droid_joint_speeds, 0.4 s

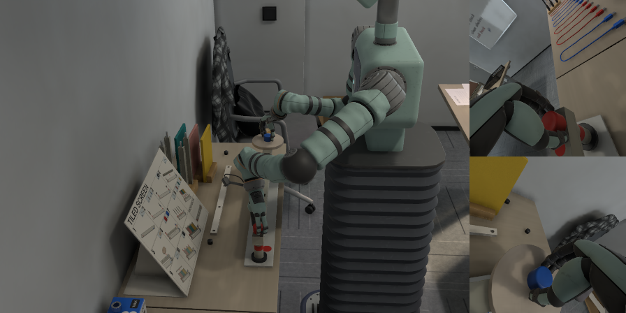R joints 0 21 -19 118 26 -122 111, 364 -283 142, 0 0 -100, 63 -77 0, 34, tips 12 15 105, 18 61 106, 4 62 105. L joints 51 49 -78 96 111 -134 -135, 366 291 130, 0 0 -100, 41 -91 0, 34, tips 15 -15 105, 18 -61 106, 3 -60 105. Torso joints 414. Base. Camera 252 1640 1146, 11 -86 -49, -99 -10 -4

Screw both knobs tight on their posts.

[0.00, 0.00, 0.00, 0.00, 0.00, 0.00, 0.00, 0.42, 0.002, -0.002, 0.000, 0.001, 0.007, 0.000, -0.003, 0.007, 0.000, 0.00, 0.00, 0.00, 0.00, 0.00, 0.00, 0.00, 0.43, -0.003, 0.000, 0.000, 0.000, -0.004, 0.000, 0.002, -0.004, -0.001, 0.000, 0.000, 0.000, 0.000]
